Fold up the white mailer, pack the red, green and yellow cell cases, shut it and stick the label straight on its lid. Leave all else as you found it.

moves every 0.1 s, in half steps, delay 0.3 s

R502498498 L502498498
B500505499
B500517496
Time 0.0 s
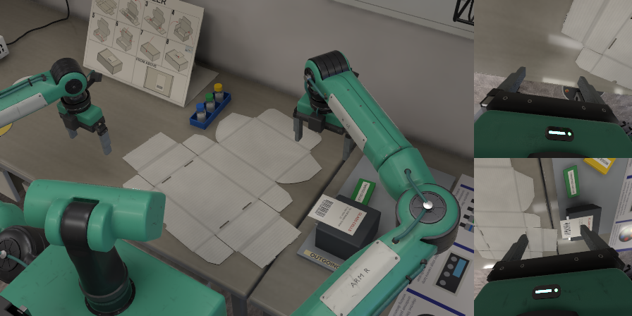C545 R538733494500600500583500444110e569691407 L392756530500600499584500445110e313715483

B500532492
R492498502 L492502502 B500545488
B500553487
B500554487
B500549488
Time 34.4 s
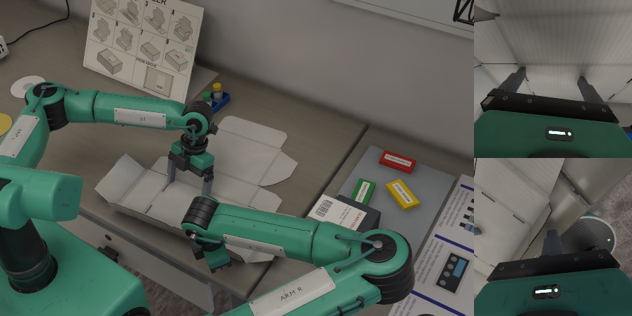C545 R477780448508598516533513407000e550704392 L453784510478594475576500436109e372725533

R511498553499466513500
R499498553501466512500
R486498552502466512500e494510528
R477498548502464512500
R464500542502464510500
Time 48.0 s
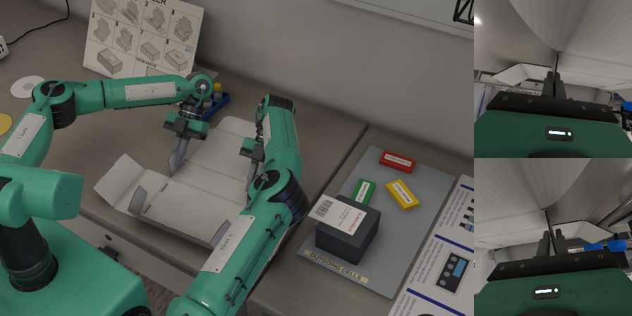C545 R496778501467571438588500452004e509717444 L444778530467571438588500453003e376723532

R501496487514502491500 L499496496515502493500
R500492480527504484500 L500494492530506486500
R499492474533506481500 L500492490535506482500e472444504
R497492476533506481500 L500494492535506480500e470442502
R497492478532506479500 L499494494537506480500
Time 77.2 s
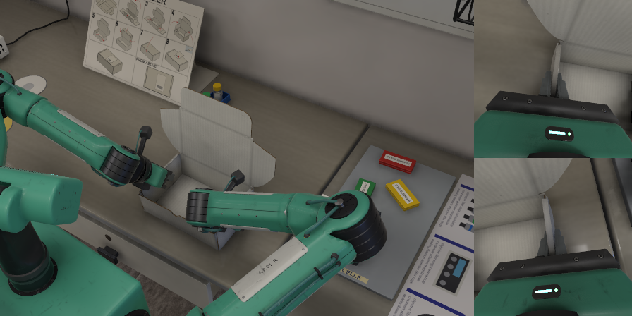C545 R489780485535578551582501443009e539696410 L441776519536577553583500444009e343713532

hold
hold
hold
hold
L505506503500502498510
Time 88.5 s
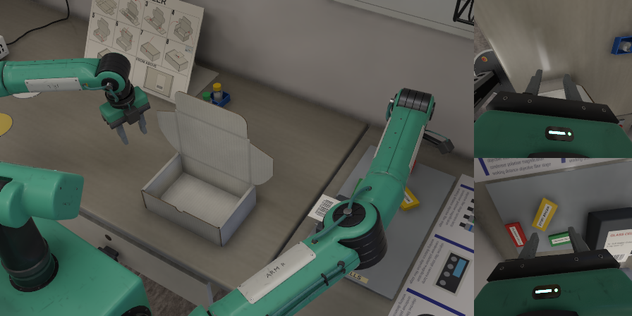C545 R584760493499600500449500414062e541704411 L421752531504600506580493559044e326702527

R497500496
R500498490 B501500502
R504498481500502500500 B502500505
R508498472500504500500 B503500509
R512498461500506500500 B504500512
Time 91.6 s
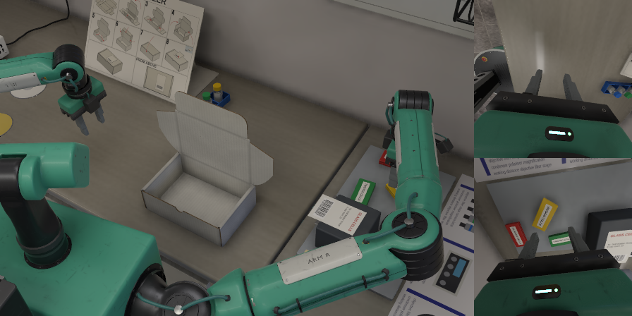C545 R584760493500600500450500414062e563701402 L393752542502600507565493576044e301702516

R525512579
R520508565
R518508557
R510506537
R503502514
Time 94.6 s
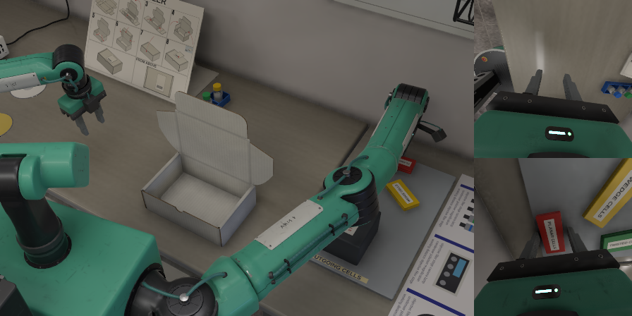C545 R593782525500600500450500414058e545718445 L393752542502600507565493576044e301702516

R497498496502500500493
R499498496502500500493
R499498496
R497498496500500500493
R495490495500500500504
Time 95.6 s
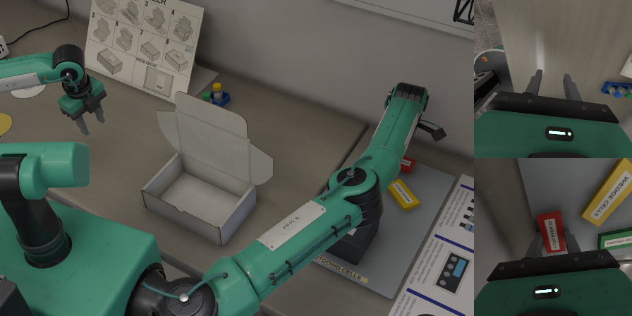C545 R592779524500600500450500414043e548715441 L393752542502600507565493576044e301702516

R412470412498478502500
R400484413498472500500
R396490412498472500500e521492414
R396492414498472502500e515492423
R396492414498472502500
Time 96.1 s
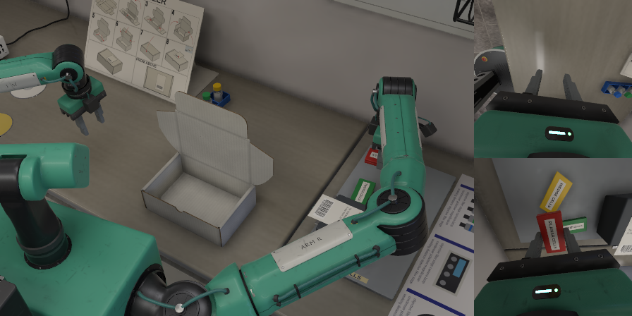C545 R576760505500600501457501410043e561701412 L393752542502600507565493576044e301702516

R396492414498472502500
R394494412498472502500
R392494416498472500500
R390494423500470500500e501502467
R388494444500462502500e497488495
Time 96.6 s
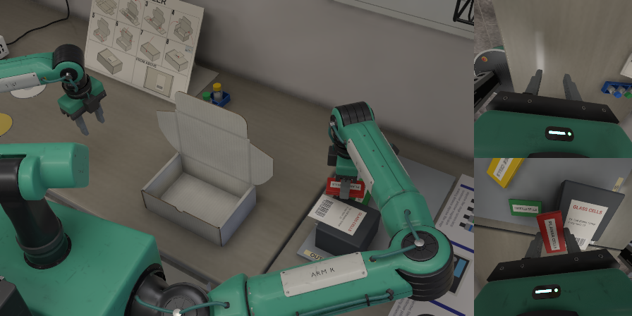C545 R549758482501600500481501402043e565700390 L393752542502600507565493576044e301702516

R385496469498450502500
R381498488498444500500
R379500499498442500500
R381500515498446502500e480466598
R384500533500452502500
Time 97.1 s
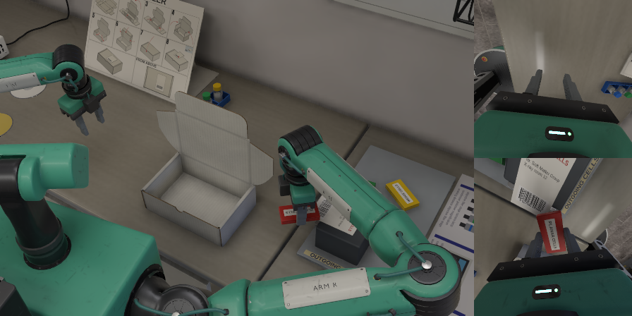C545 R519757466500600501515501401043e565700385 L393752542502600507565493576044e301702516

R387502556500460500500
R391504574500468500500e442476643
R393504582500472502500e434482634
R395504583502472502500e426490626
R395504583502472502500e419498619
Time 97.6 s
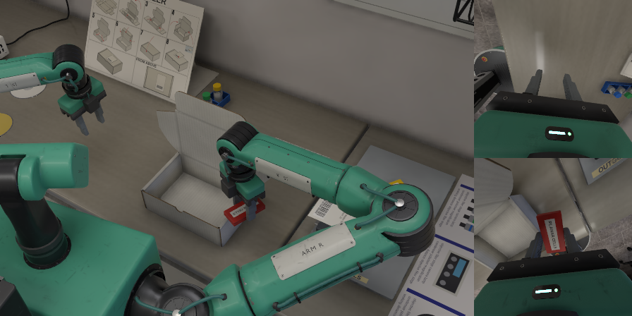C545 R489758472501600500558499418043e558692413 L393752542502600507565493576044e301702517

R395504583502472502500e413502610
R402522576500474502500e417516599
R414546567500476502500
R446576544502484502500
R479600519
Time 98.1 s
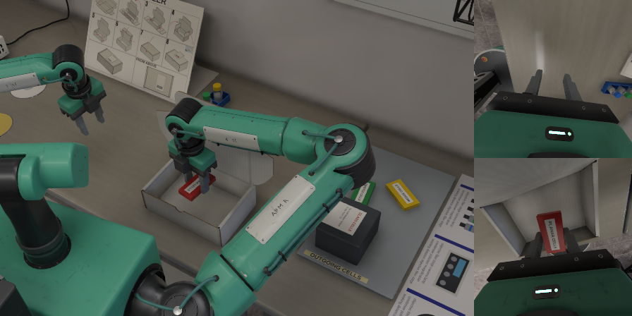C545 R460759495500600500577500436043e537689446 L392752542502600507565493576044e301702516

R498594502
R502568498e493534514
R500534498e495514507
Re497510505
hold
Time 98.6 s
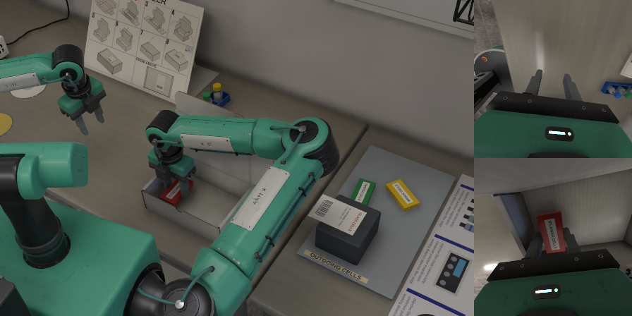C545 R448780505500600500584500445043e526701460 L392752542502600507565493576044e301702516

R502500500
R502500500500500500513
hold
R502500498
hold
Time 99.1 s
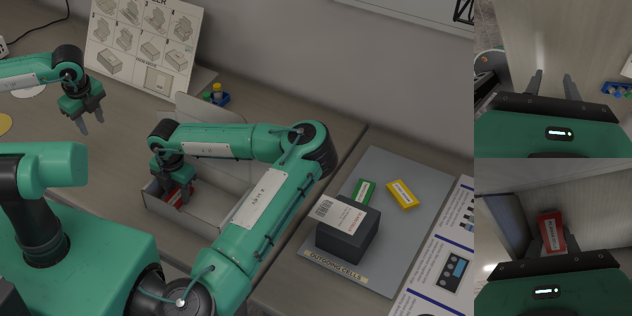C545 R448784505500600500584500445043e526702461 L392752542502600507565493576044e301702516

R502494498
R500456498
R502406498
R517386484e518440468
R540398465e536444449
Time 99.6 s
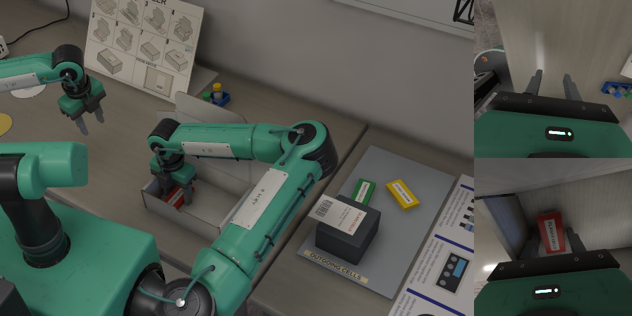C545 R448783505500600500584500445056e526702461 L392752542502600507565493576044e301702516

R566432445
R587468429500498500500
R598488422
R600494420e577506398
R597494418e573508389
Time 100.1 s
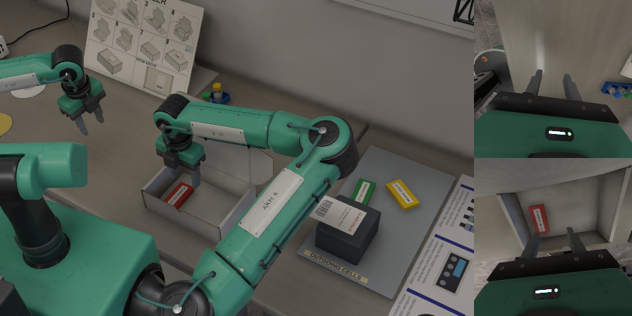C545 R458760496500600501584500446056e534690450 L392752542502600507565493576044e301702516

R597492418498498498503e567516384
R602494421e563524374
R606496429500498500500e550530371
R611498446500498500500e541536375
R620498467498496498500e530538389
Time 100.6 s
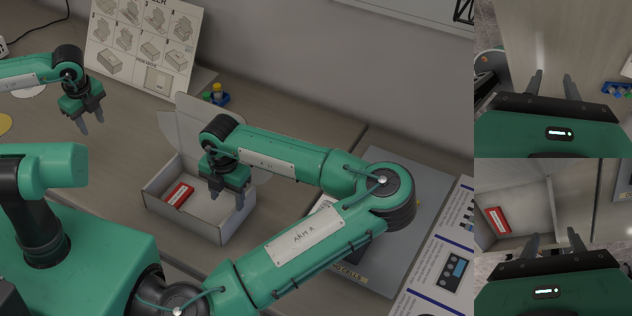C545 R484758475500600500585500447059e555692421 L392752542502600507565493576044e301702516

R624498486e518532410
R627500500500498498500
R623500521500496498500
R617502543
R608504565500498498500
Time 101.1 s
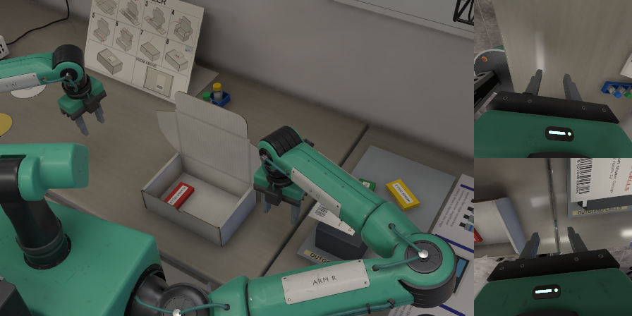C545 R515757465499600500586501449059e565701389 L393752542502600507565493576044e301702516

R598506577e497492546
R593504585502498498500e494490560
R594504587502496498503e491492573
R594506587e488496580
R591504583e485496583
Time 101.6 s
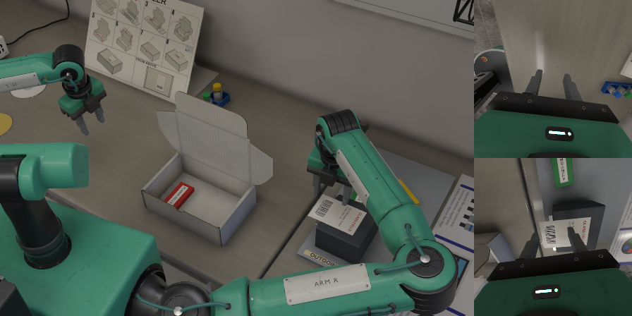C545 R545758480499600500587501451059e566704388 L393752542502600507565493576044e301702516

R561502557
R525500523502498498500
hold
hold
hold
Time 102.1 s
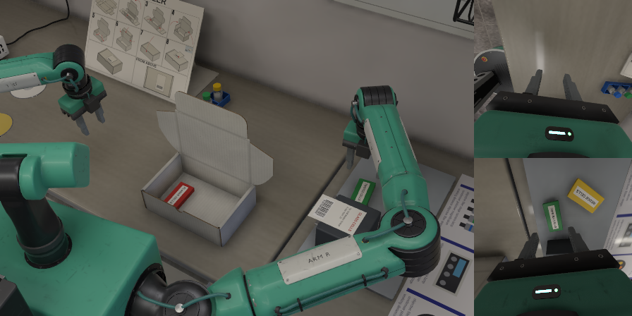C545 R565759498499600500588501453062e563703405 L393752542502600507565493576044e301702516

hold
R498500502
R500500502
hold
hold
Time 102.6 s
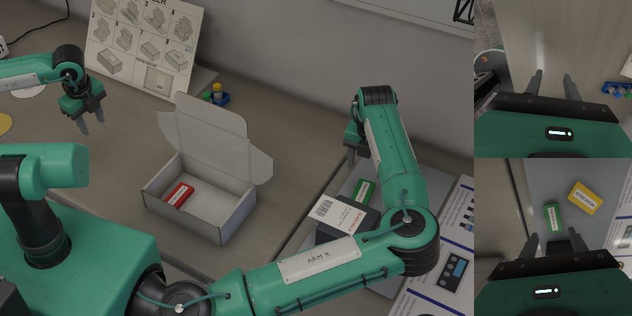C545 R566760499500600500588500453062e563703405 L393752542502600507565493576044e301702516

R500534500
R500570500500498500500
R500584500500496500500
R500574498500496500500
R500560498
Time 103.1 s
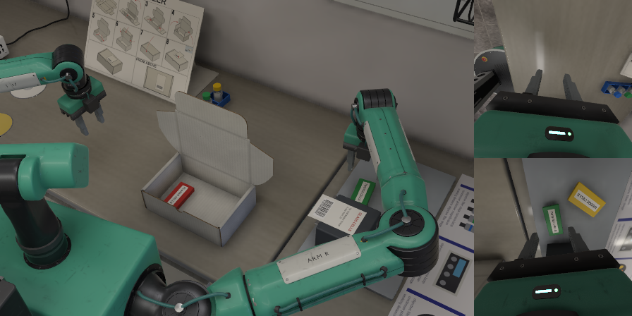C545 R566765499500600500588500453062e563704406 L392752542502600507565493576044e301702516

R500548498500500500493
R500526498
R500506498502500500493
R498498498
R498498498500500500493
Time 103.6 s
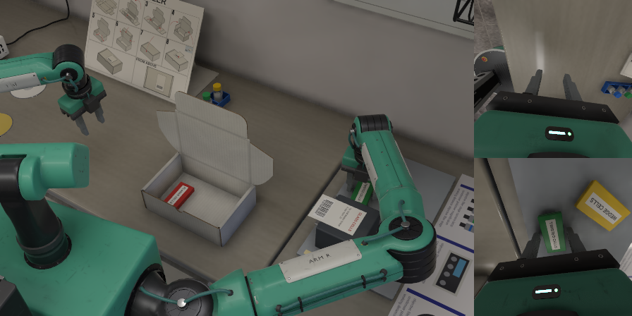C545 R566782499500600500589500455055e564711407 L393752542502600507565493576044e301702516

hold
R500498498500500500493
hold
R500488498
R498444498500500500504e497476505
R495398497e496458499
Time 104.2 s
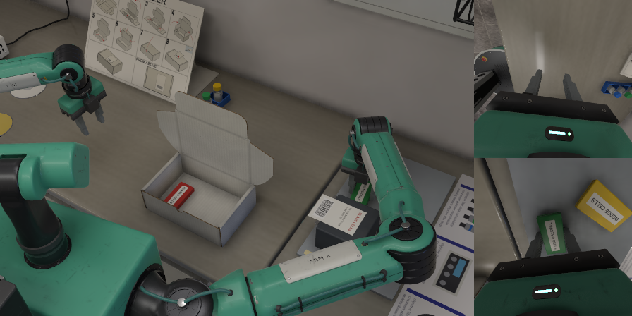C545 R566783499500600500589500455043e564712407 L393752542502600507565493576044e301702516

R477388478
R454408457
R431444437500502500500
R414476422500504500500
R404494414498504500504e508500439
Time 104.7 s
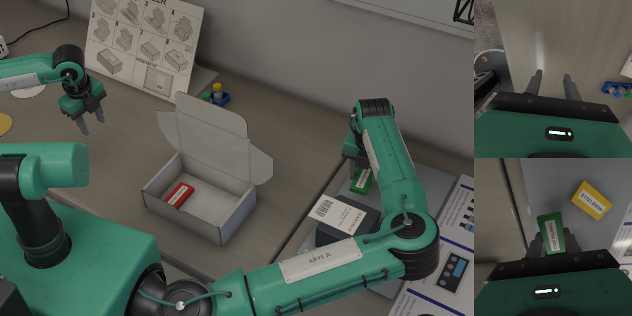C545 R564766498500600500589500455043e564705404 L393752542502600507565493576044e301702516

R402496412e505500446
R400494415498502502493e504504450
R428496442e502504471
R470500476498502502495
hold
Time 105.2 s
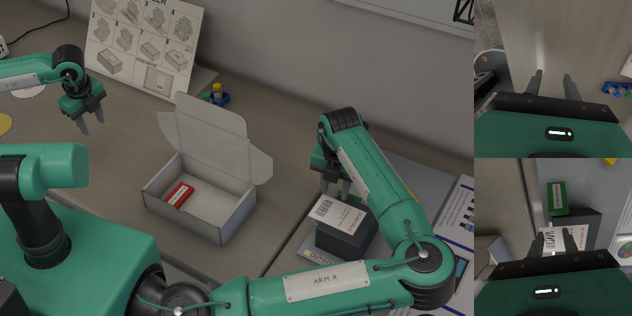C545 R542758478501600501588499453038e566703388 L393752542502600507565493576044e301702516

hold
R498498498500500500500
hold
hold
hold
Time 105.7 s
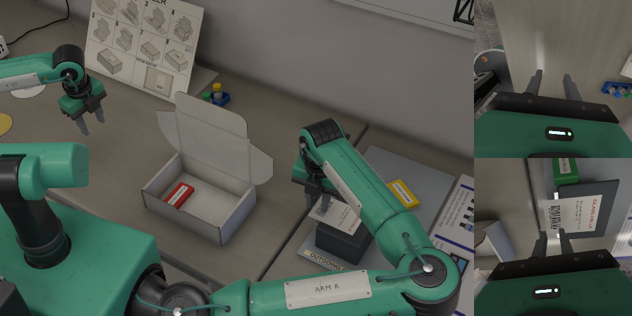C545 R533758471500600500588500452025e566704384 L393752542502600507565493576044e301702516

R536486533487502507519
R572474569475504516532
R586480588469506519500
R584494589469506517509e472486631
R579504584470504514500e463494635
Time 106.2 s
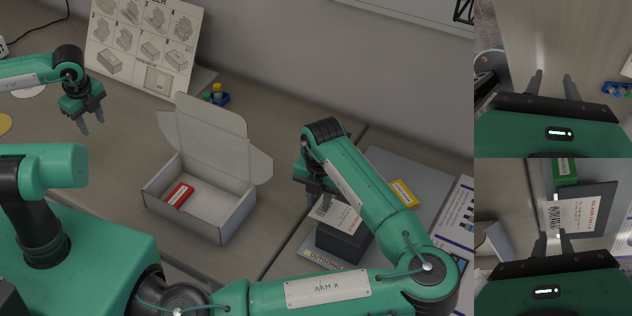C545 R536757473498600497587500452037e566703387 L392752542502600507565493576044e301702516

R571508577474504514500
R550508555482504510500
R521504524
hold
hold
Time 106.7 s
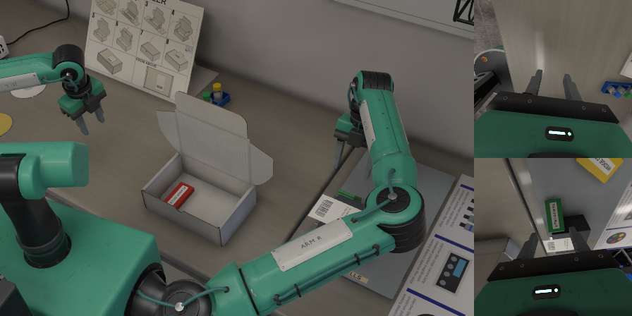C545 R558756496481593470585500447066e558701420 L393752542502600507565493576044e301702516

hold
R500500500
R497506496498500500500
R489530478489500506500
R484554463484500512500
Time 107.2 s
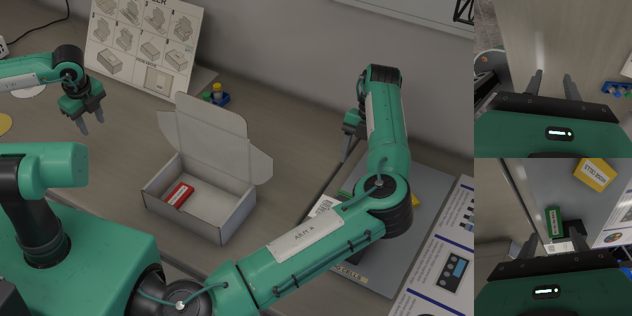C545 R561756499479592467585500447066e556702426 L392752542502600507565493576044e301702516

R484560463484502512500
R483554467489502506500
R482546473
R485536477498500500492
R493520485e502506498
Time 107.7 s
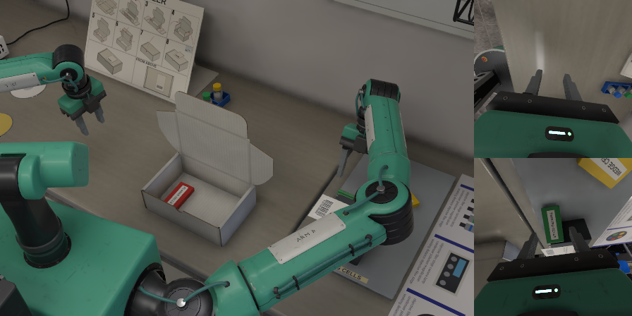C545 R558766494473587459584500446066e557708425 L393752542502600507565493576044e301702516

R497506495500500500492e497498507
hold
R498498500502500500492
hold
R500498498500500500492
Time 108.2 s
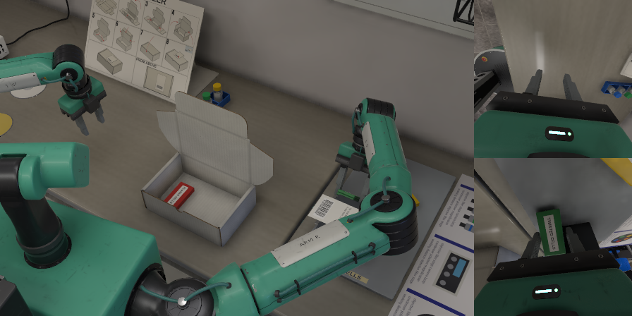C545 R555774489472586456584500446053e558711422 L393752542502600507565493576044e301702516

hold
hold
hold
R500490500500500500492
R506456507504500499500
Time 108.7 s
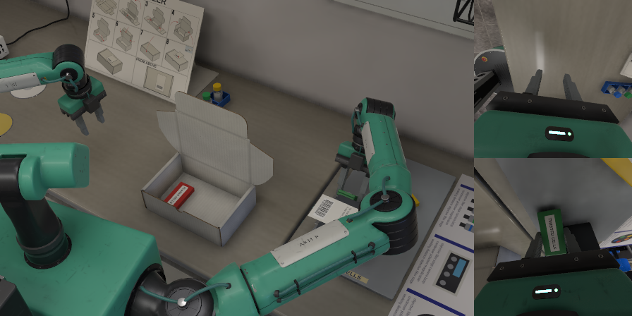C545 R555774489472586457584500446043e558711422 L393752542502600507565493576044e301702516

R510422516509500494500
R509406514523500485500
R501410506536500476500
R479430478541500473500e525462403
R452456449542500475500e527478386
R429482427536500478500e525498376
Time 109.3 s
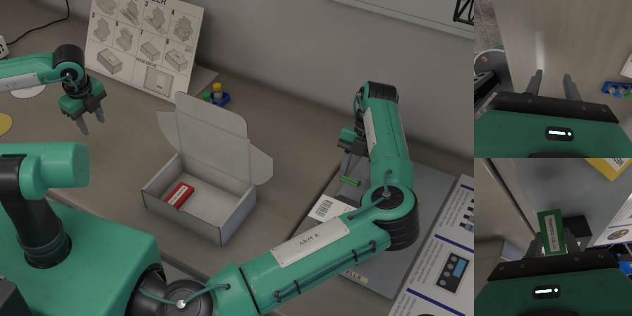C545 R557761492477590464584500446043e559705419 L393752542502600507565493576044e301702516

R415498416531502481500e517512388
R405508416524502487500
R396512422516500490500
R385512440511500494500
R376510463507500496500e498486519
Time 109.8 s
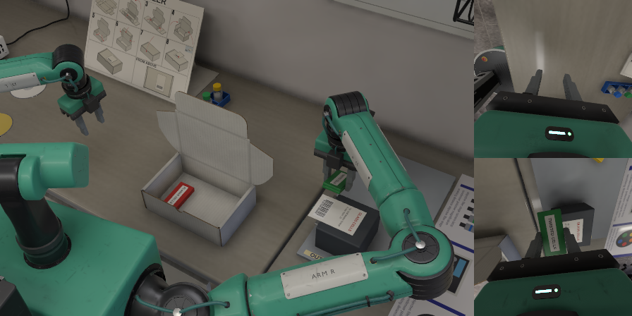C545 R544751479500600499584499445043e565700389 L393752542502600507565493576044e301702516

R370510483505500497500e492470559
R367510499505500497500e486462591
R370510521505500497500e475458622
R377510544504500497500e461454643
R385512567504500499500e446460650
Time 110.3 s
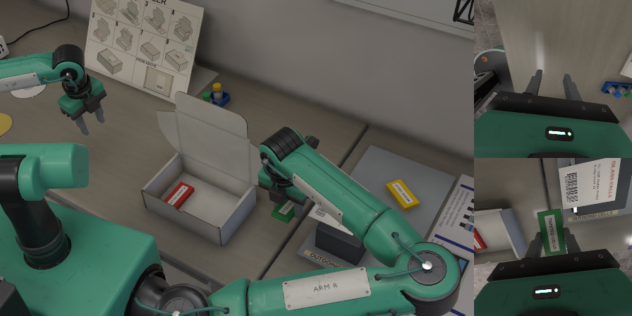C545 R513754466507599511584500445043e565699386 L393752542502600507565493576044e301702516

R393510582504500499500
R395510585504500499500
R399518583504498499500
R413544571504500499500e425510612
R434574557
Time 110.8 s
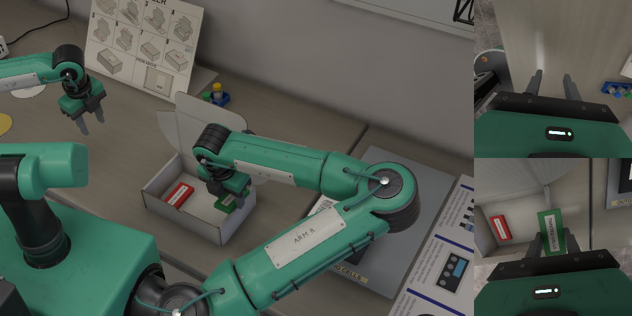C545 R481757479510598515584500445043e553688422 L393752542502600507565493576044e301702517

R463596530502500500500
R489600508
R500584498
R500558498
R500528498
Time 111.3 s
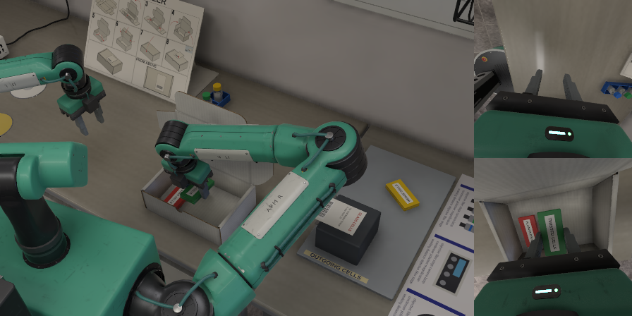C545 R462771496512598517584500445043e537693449 L392752542502600507565493576044e301702516

hold
hold
R502502498498500502513
hold
hold
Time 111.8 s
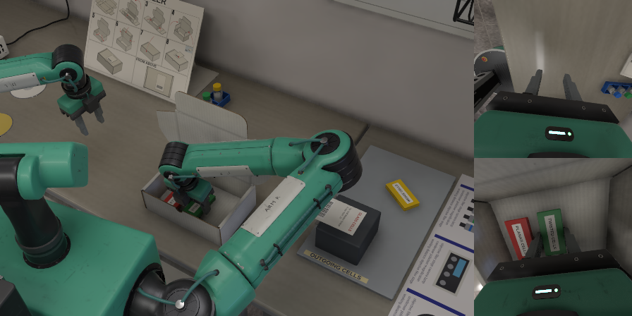C545 R462784496512598518584500445043e536701452 L392752542502600507565493576044e301702516

R500500498500500500500
hold
R502466498e502476491
R502412498e502446479
R514384487498506502500
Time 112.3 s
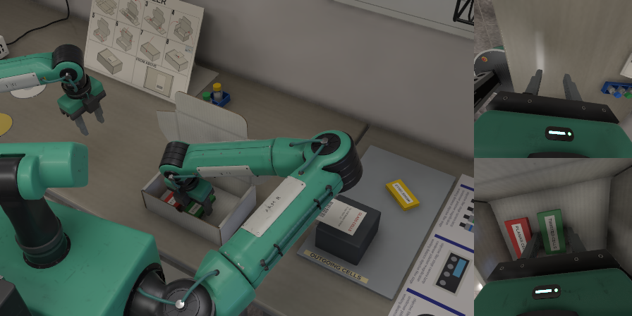C545 R461784496512598518584500445056e536701452 L392752542502600507565493576044e301702516

R534394466497518505500
R564428446493532508500
R587462427490546510500e569494402
R600484413489552515500e577510380
R604490411489554515500e572522368
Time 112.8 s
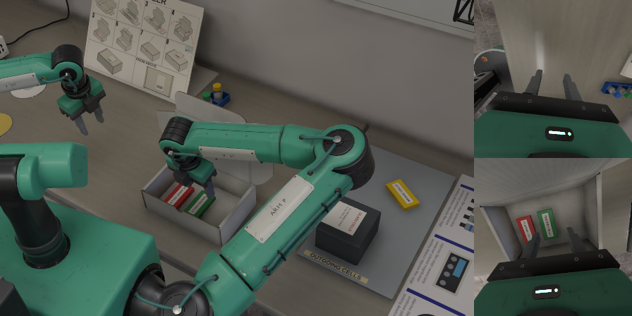C545 R466762492511598515578501438056e540690444 L392752542502600507565493576044e301702516

R603492417488556513500e564530366
R600494432490556510503e550532371
R596496453493558508500
R588498473496558503500
R583500489498558500500
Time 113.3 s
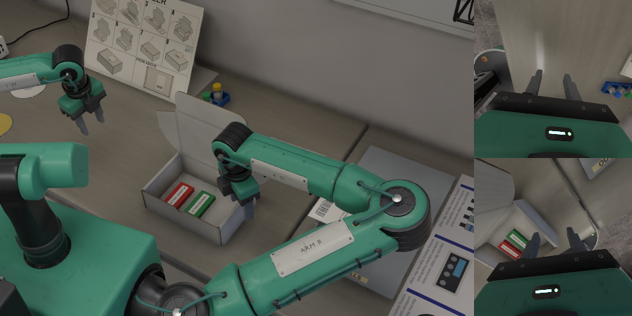C545 R493758470502600502540501408058e559693411 L392752542502600507565493576044e301702516

R581500497500558498500
R580498502500558498500e505512458
R580498503500558498500e503506465
R591500514500556500500
R602500530500550500500
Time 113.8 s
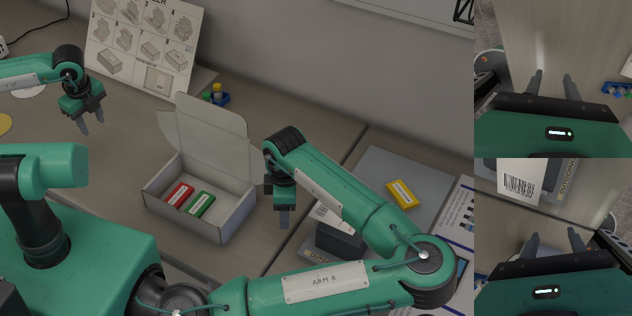C545 R516758466500600500487500401059e565700388 L393752542502600507565493576044e301702516

R613502544500546498500
R618502555502544498500
R617502559502542498500e498492537
R617502561502540498503
R617500561502540498500
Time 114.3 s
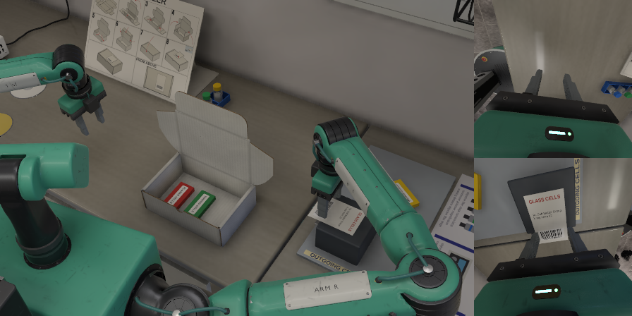C545 R544758473499600499442499419059e566703382 L393752542502600507565493576044e301702516

R617502561500542498500
R618502563500542498500
R618502563502542498500e482498590
R585500545502530498500
R537498521502512498500
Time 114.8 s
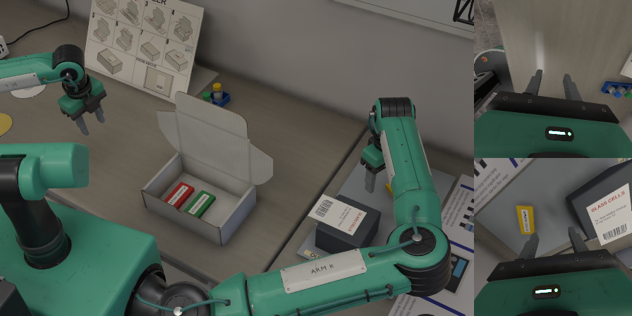C545 R576759489499600499415499448062e565702395 L393752542502600507565493576044e301702516

hold
hold
hold
hold
R498536498
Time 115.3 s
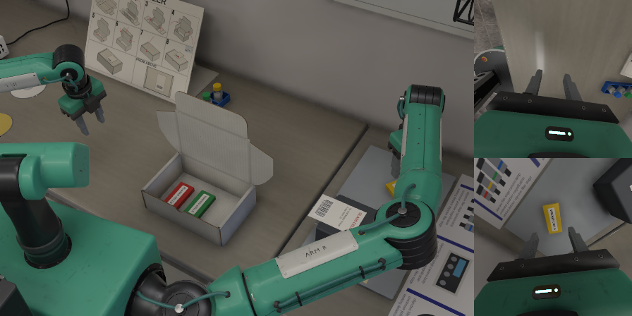C545 R591760497500600500407500463062e562702408 L393752542502600507565493576044e301702516

R497572496
R499584494
R497574496
R497560496
R498546498502500500492
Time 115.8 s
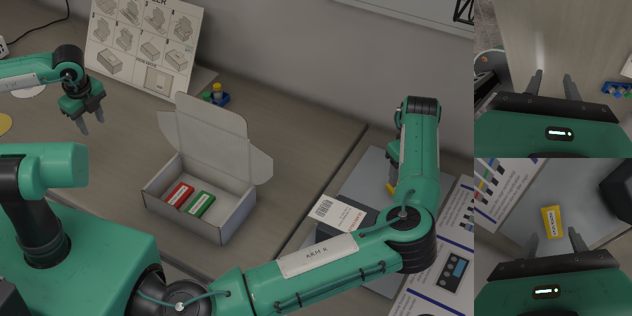C545 R591770497500600500407500463062e563705408 L393752542502600507565493576044e301702516

R500524498
R500506498500500500492
hold
R498498498500500500492
R498498498
